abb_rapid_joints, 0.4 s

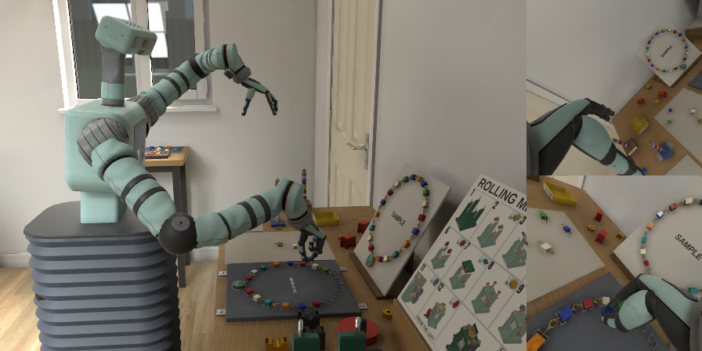R joints 41 42 -26 88 75 -87 45, 557 -235 49, -18 8 -98, 96 23 -16, 3, tips 13 29 104, 13 52 105, 5 37 57. L joints 119 70 -78 116 118 -100 105, 457 134 392, 0 0 -100, -100 0 0, 81, tips 13 10 103, 18 -89 104, 3 -90 105. Torso joints 269. Base. Camera 352 -1386 567, 7 97 -24, 100 -8 -1
T_ROB_R: MoveAbsJ [40.9,42.1,-26.3,88.0,75.1,-87.1,45.4], vmax, fine, tool0;
T_ROB_R: g_MoveTo 2.6;
T_ROB_R: Set_thumb [13.1,29.0,104.3];
T_ROB_R: Set_index [12.9,51.5,105.2];
T_ROB_R: Set_middle [5.4,36.9,57.0];
T_ROB_L: MoveAbsJ [119.1,69.7,-78.1,116.4,118.4,-99.6,105.0], vmax, fine, tool0;
T_ROB_L: g_MoveTo 80.6;
T_ROB_L: Set_thumb [12.7,10.3,103.3];
T_ROB_L: Set_index [17.8,-89.0,104.3];
T_ROB_L: Set_middle [3.4,-89.5,105.2];
Set_torso [268.6];
Set_base [0.0,0.0,0.0];

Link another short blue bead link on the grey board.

T_ROB_R: MoveAbsJ [51.4,38.4,-24.7,60.5,82.0,-83.1,23.2], vmax, fine, tool0;
T_ROB_R: g_MoveTo 0.0;
T_ROB_R: Set_thumb [13.1,33.2,103.2];
T_ROB_R: Set_index [13.6,47.1,104.2];
T_ROB_R: Set_middle [5.4,37.0,54.1];
T_ROB_L: MoveAbsJ [119.2,69.8,-78.1,116.6,118.5,-99.7,105.2], vmax, fine, tool0;
